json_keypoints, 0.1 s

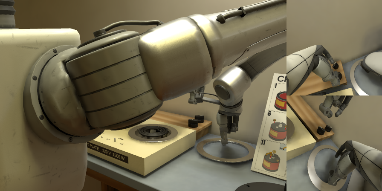R 678 -128 48, -1 0 -100, 94 34 -1, 31, tips 14 18 123, 16 84 125, 7 47 80, -11 43 71. L 714 -10 152, 10 -10 -99, -98 -15 -8, 17, tips 16 -28 122, 17 -75 124, 7 -47 80, -11 -43 71. Base. Camera -159 -488 412, 75 62 -23, 64 -77 -2
{"right": {"points": [678.9, -127.9, 167.7, 654.5, -136.8, 47.9, 702.0, -119.4, 47.6], "thumb": [14.3, 18.3, 123.5], "index": [16.3, 83.5, 124.6], "middle": [7.1, 46.7, 80.4], "ring": [-11.0, 43.4, 71.2]}, "left": {"points": [701.6, 2.2, 270.8, 695.5, -13.1, 150.5, 731.9, -7.5, 153.6], "thumb": [15.9, -27.5, 121.8], "index": [17.5, -74.6, 123.8], "middle": [6.9, -46.9, 80.4], "ring": [-10.8, -43.2, 71.4]}, "base": [0.0, 0.0, 0.000]}

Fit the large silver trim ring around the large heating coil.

{"right": {"points": [678.2, -128.2, 167.9, 654.3, -136.9, 48.0, 701.8, -119.5, 47.9], "thumb": [14.4, 19.0, 123.0], "index": [16.4, 82.8, 124.1]}, "left": {"points": [701.7, 2.2, 270.6, 695.5, -13.1, 150.3, 732.0, -7.4, 153.4], "thumb": [16.1, -27.4, 121.7], "index": [17.5, -74.4, 123.1], "middle": [6.9, -47.0, 79.8], "ring": [-10.8, -43.2, 71.1]}, "base": [0.1, 0.2, 0.000]}
